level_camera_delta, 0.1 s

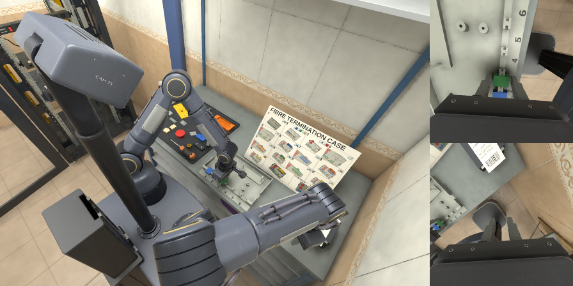R 245 652 202, 0 100 0, 28 0 -96, 26. L 57 873 517, -3 100 1, -67 -1 -74, 43. Base. Camera 902, 2 76 65, 100 -2 0

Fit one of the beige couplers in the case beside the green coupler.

R500500500500500500500 L500488500 B500500500
